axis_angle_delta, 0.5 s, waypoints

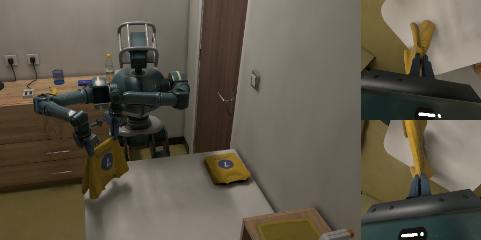R 440 -284 1070, -15 15 -98, 72 69 -1, 4. L 334 -169 1074, 15 -13 -98, 71 71 2, 7. Base. Camera 1855 -247 2077, -83 22 -51, 24 97 3

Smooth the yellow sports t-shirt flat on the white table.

right position: 0.0 0.0 0.0; rotation: -0.03 -0.10 -0.99 0.1; gripper: 0.1
left position: 0.0 0.0 0.0; gripper: 0.7
